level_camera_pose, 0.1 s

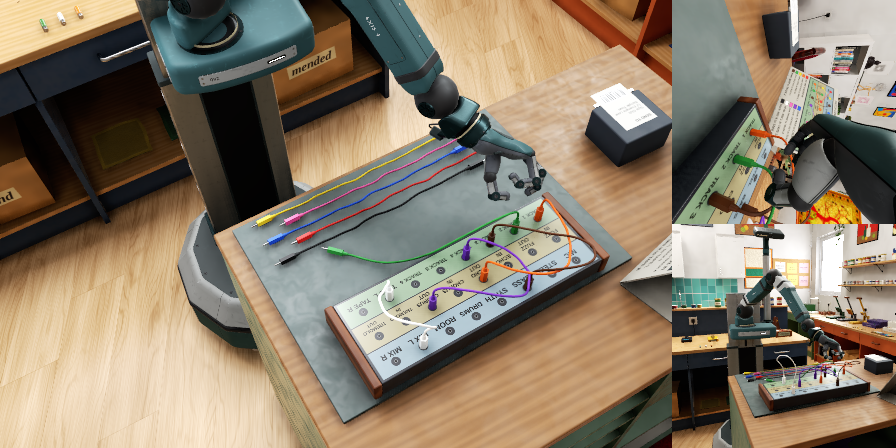R 249 1010 756, 16 67 -72, 98 0 21, 14, tips 17 27 107, 17 68 108, 6 43 75. Base. Camera 1147, -6 81 58, 100 7 0
R562753439516567428598500521014t500500500i500500500m500500500 B500500500

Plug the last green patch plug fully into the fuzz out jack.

R556748444515567428598502522013i500499500
